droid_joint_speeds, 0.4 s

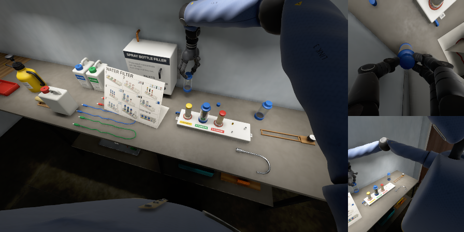R joints 100 -8 -124 53 -65 28 21, 941 156 211, 1 0 -100, -69 73 0, 28, tips 0 -25 176, 15 26 178, -15 26 178. Torso joints 798. Base. Camera 131 19 825, 58 17 -80, 28 -96 0

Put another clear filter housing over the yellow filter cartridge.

[0.13, 0.06, -0.06, 0.26, 0.12, 0.04, -0.53, 0.91, 0.000, 0.000, 0.000, 0.000, 0.000, 0.000, 0.000, 0.000, 0.000, 0.000, 0.000, 0.000, 0.000]
